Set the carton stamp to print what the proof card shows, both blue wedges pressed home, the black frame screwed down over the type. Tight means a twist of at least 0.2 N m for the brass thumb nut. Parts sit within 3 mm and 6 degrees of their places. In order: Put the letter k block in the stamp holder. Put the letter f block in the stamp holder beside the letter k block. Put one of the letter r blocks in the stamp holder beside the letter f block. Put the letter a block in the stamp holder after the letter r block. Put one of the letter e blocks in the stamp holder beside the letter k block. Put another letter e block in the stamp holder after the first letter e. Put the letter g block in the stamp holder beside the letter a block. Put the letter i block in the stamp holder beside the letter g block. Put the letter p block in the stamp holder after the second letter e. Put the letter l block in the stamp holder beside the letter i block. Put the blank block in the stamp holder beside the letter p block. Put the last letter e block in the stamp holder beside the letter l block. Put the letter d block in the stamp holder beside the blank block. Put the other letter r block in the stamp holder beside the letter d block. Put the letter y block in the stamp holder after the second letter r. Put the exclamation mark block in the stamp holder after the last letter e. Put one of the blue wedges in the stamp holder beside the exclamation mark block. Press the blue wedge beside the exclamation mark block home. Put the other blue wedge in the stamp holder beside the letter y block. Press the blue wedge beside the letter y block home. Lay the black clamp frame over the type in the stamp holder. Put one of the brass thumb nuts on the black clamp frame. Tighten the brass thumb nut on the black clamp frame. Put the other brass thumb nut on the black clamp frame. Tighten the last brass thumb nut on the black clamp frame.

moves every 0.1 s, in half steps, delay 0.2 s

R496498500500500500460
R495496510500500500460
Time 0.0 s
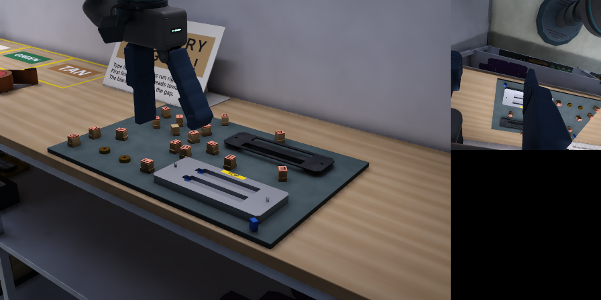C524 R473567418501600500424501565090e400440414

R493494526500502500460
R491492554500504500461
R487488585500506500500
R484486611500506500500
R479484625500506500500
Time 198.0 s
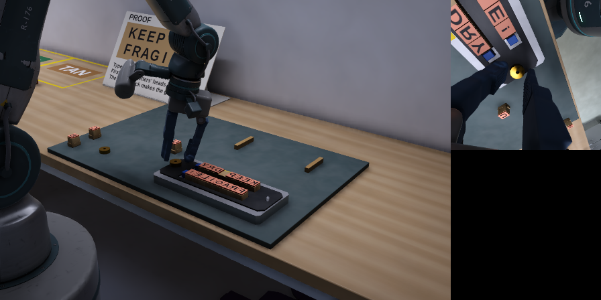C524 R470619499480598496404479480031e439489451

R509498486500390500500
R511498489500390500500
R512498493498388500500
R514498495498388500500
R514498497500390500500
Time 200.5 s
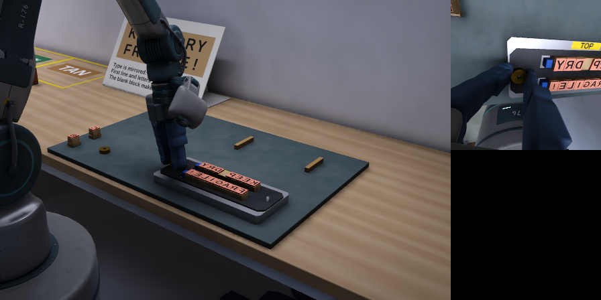C524 R476623497512598484557480421023e433489454

R486496499498612498500
R488496501498612500500
R488496503498612500500
R490496505500612500500
R490496507500612500500
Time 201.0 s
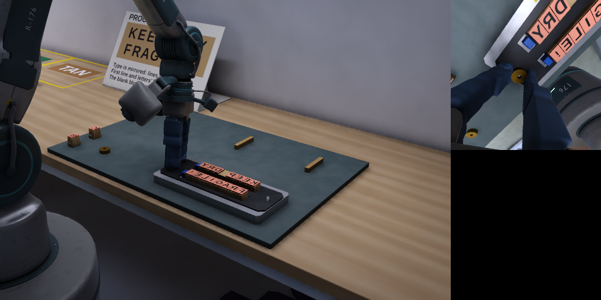C524 R473623496493598480468479408023e437491457

R491496510498612500500
R495496510498612500500
R497496512500612500500
R499498512500612500500
R501498510498612500500
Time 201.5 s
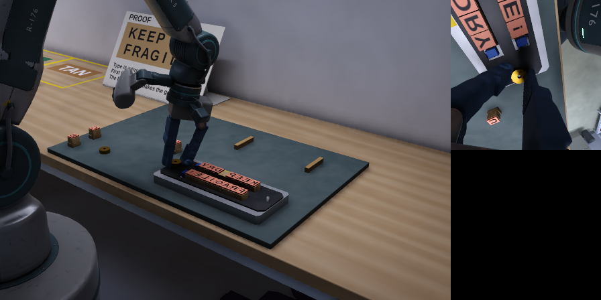C524 R471623499479598496404479481023e441491454

R505498510498612500500
R506498508498612500500
R508498506498612500500
R510498505498610498500
R510498501498606498500
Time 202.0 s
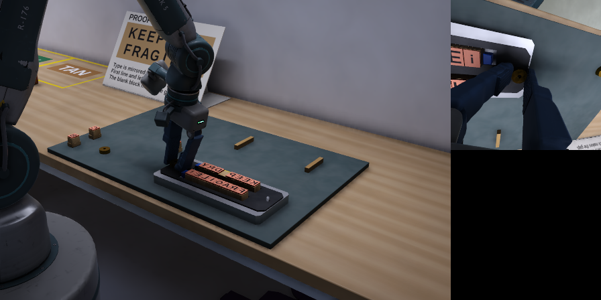C524 R472623502486598516436479574023e439488448

R510498499500602498500
R508498496500596500500
R508498494498588500500
R506498494498584500500
R506498492500582500500
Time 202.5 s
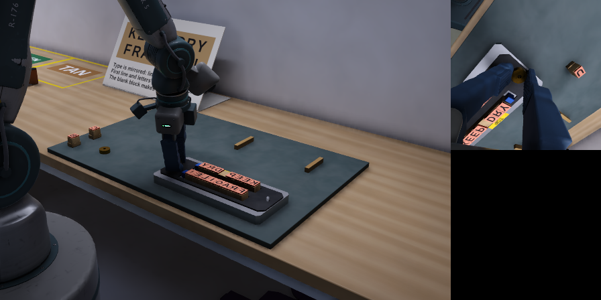C524 R475623503505598521523479595023e433486445

R504498492500580500500
R505498490498580500500
R503498490498582500500
R503498490498582500500
R501498490500578500500
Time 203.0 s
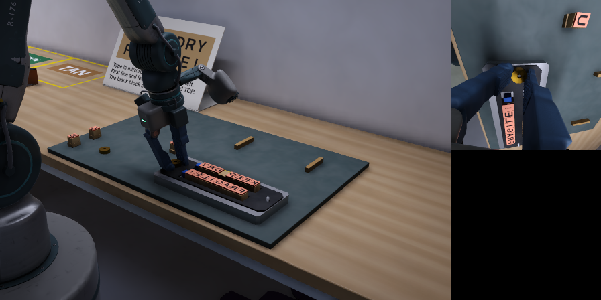C524 R477623501518598512582479554023e430486446

R501498490500572500500
R498498492500552500500
hold
hold
R500498498500500500510
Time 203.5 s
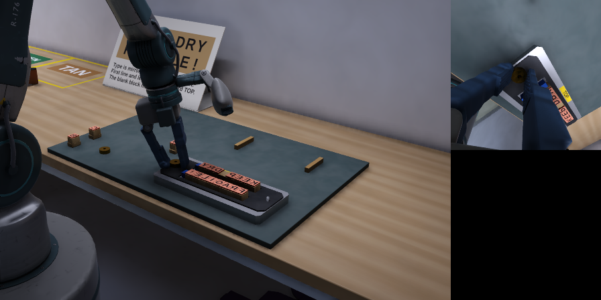C524 R477623499521598500598479498023e430487449

R500498498500500500508
hold
hold
hold
R498496498
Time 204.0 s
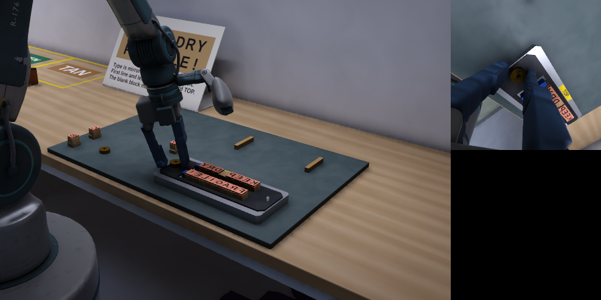C524 R478623499521598500598479498030e430486449

R500488498
R502482500500484498500
R502482504500456498500
R500490508500432500500
R498496508500418502500
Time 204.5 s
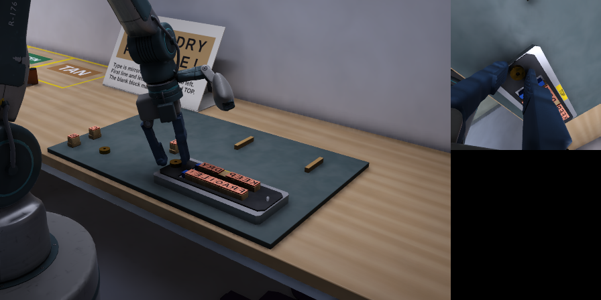C524 R478621500521598502597479507031e429486447

R495496510502414500500
R493496510502414500500
R492498508502416500500
R490498505502416502500
R490498503502414502500
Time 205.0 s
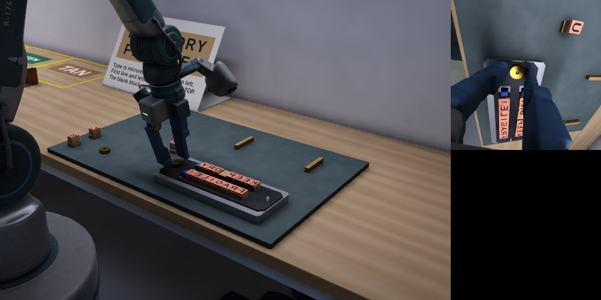C524 R477620502515598515566479572031e429485444

R488498503502412500500
R486498503502406500500
R484496501502398500500
R486496497502392502500
R484498493502390502500
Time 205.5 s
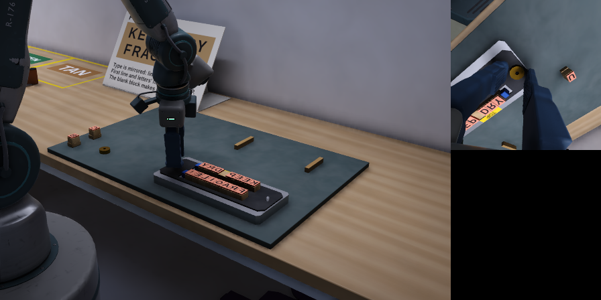C524 R474620503499598521492479597031e432485443

R486498491500388500500
R489498489500388500500
R491498485500388502500
R493498484500388502500
R495498484500388502500
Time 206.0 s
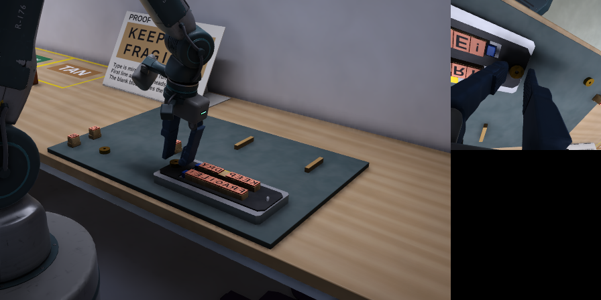C524 R471620502482598509412479543031e437488447

R499498484500388500500
R503498484500388500500
R505498484500390500500
R507498486500390500500
R511498489500388500500
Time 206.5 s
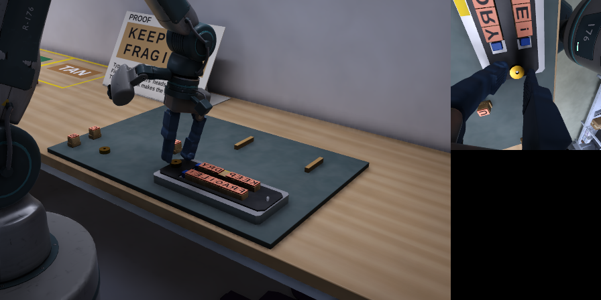C524 R471620498483598489419479446031e438490452

R513498491500388500500
R512498493500390500500
R514498497500390498500
R514498501500390498500
R512502503500402500500
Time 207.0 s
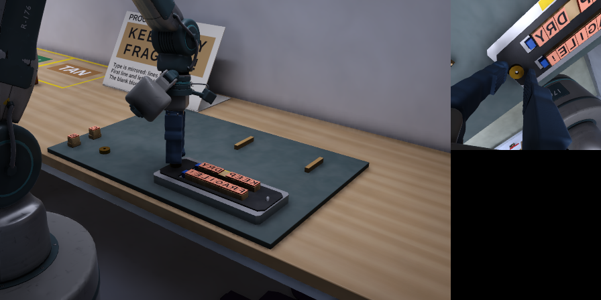C524 R474620495501598479505479402031e435490454

R510504503500420500500
R506504500500450498500
R500500500500480498500
hold
hold
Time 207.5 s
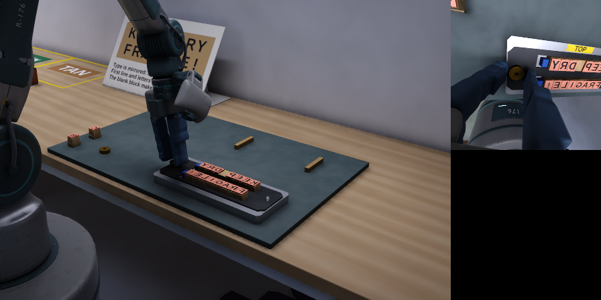C524 R477621496515598485568479430031e432488452

R500506498
R500512498
R498512500
R498506500500500500469
hold
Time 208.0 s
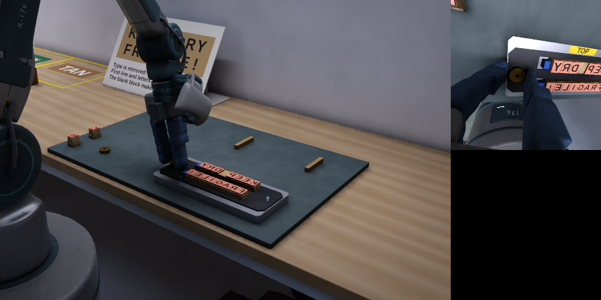C524 R477623497515598484568479430031e432489453

hold
hold
hold
R500500496
R500500496500506500500
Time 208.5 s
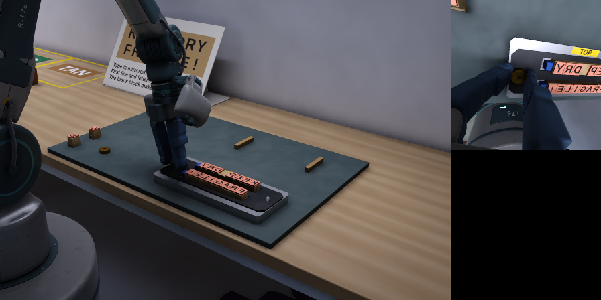C524 R476623497515598485568479430023e433489454

R496498496500530500500
R494498494500556500500
R490498495500584500500
R488498495498602500500
R486498497498610500500
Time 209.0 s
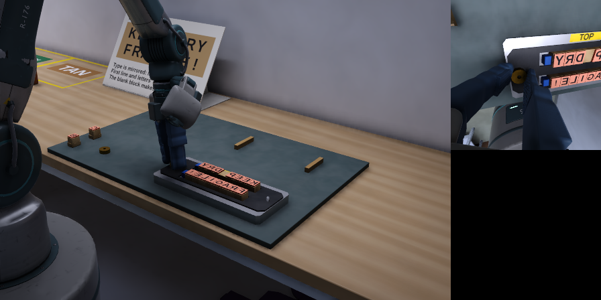C524 R476623497510598482545479413023e434489455

R486498501498612500500
R488498503498612500500
R488498505498612500500
R489498509498612500500
R491498510500612500500
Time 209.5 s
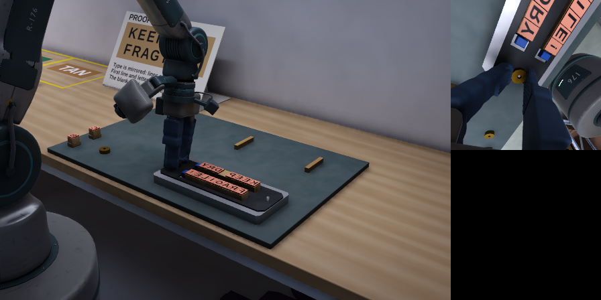C524 R472623497489598482449479416023e439491457

R493498512500612500500
R497498512500612500500
R499498512498610500500
R501498512498610500500
R505498512498612500500
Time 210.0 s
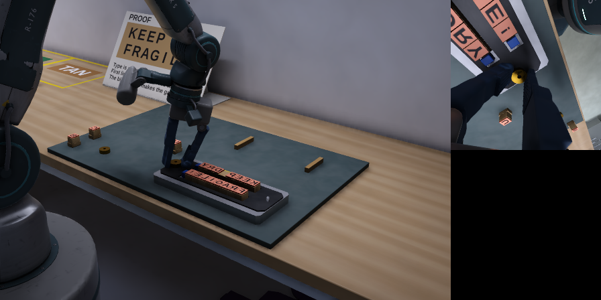C524 R471623500479598501402479502023e441491453

R507500510500612500500
R510500509500612498500
R510500507498610498500
R512500503498606500500
R512500501498602500500
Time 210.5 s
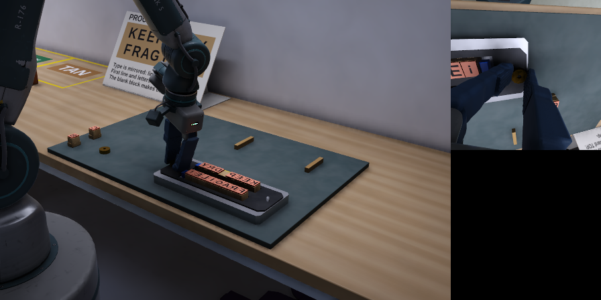C524 R473623502489598519453478585023e438488447

R510500499498594498500
R510500497498588498500
R508500494500582498500
R506500492500580498500
R506500492498580500500
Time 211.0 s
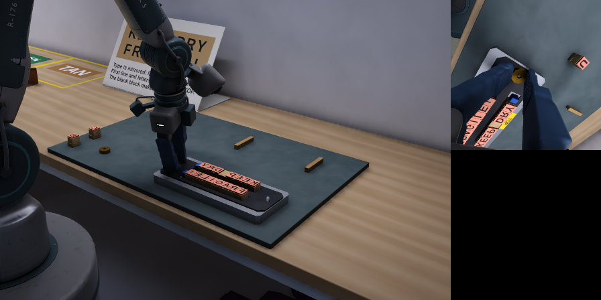C524 R476623502508598520537479590023e433486445

R507500490498580500500
R505500490500580500500
R503500490500582500500
R503500488498578500500
R501500490498572500500
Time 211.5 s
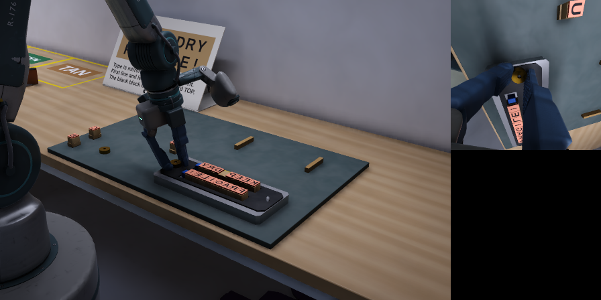C524 R477623501519598509589479540023e430486446

R500500492498550500500
R500500496498522500500
hold
R500500498
R500500498500500500510
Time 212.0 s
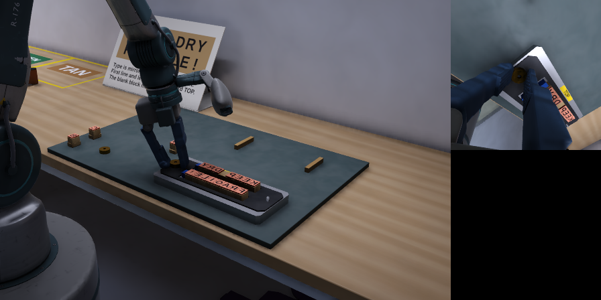C524 R477623499521598500598479497023e430487449

R500500498500500500508
hold
hold
R498504496498498498500
R500498496
R500488496
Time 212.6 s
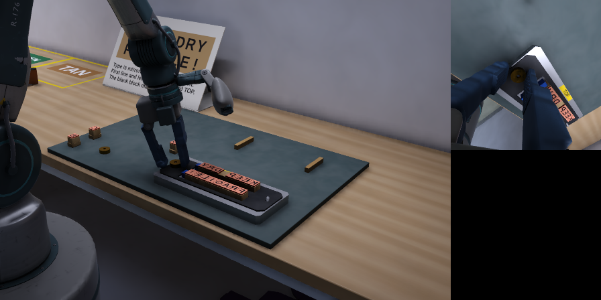C524 R478623499520598500598480497030e430487449

R502482500500480500500
R502482504500454500500
R500490506500432500500
R498496508502418500500
R495498510502412500500
